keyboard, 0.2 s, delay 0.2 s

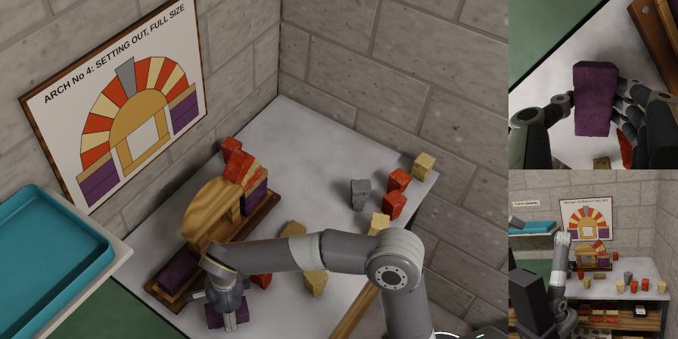R -80 1315 585, 0 100 0, -21 0 98, 50, tips 0 -37 175, 30 37 178, 0 37 178, -30 36 178. Base. Camera 1376, 0 77 64, 100 1 0

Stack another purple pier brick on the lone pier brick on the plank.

> a17 r13 w9 q4 x15
